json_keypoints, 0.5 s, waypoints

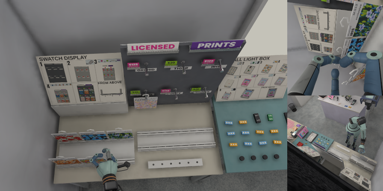R 463 372 271, 91 20 -35, -40 41 -82, 15, tips 0 9 132, 17 10 109, -16 9 108. Base. Camera 207 200 1425, 41 -2 -91, -5 -100 0
{"arm": {"points": [353.0, 348.2, 312.9, 469.9, 365.0, 285.4, 455.6, 379.5, 256.4], "thumb": [0.0, 8.9, 132.4], "index": [16.8, 9.6, 108.5], "middle": [-16.2, 9.5, 107.9]}, "base": [0.0, 0.0, 0.000]}

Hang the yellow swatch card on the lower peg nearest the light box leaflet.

{"arm": {"points": [333.2, 383.3, 256.0, 449.0, 401.4, 224.9, 434.0, 415.9, 196.9], "thumb": [0.0, 8.7, 132.3], "index": [16.8, 9.7, 109.2], "middle": [-16.1, 10.0, 108.3]}, "base": [-0.1, 0.0, 0.000]}
